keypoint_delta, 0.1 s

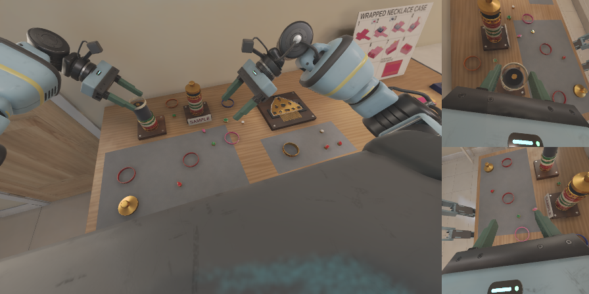R 32 314 339, -66 71 -26, -37 -1 93, 78. L -290 338 396, 70 71 -4, -6 0 -100, 58. Base. Camera 1330, 0 85 53, 100 0 0

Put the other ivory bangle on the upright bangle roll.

R500500500 L500524500500499510499499491 B500500500
